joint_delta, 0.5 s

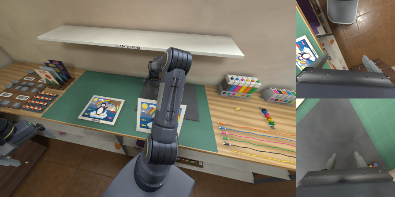R joints 52 27 5 83 -18 56 56, 359 -582 61, 0 0 -100, 100 -10 0, 56. L joints -25 23 3 89 -19 78 33, 437 88 240, 0 0 -100, 0 100 0, 110. Torso joints 484. Base. Head -53 49. Camera 19 -64 675, 39 -53 -75, -80 -60 0

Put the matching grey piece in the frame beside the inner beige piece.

R633522495411551533425500 L501500500500500499500500 B500500500
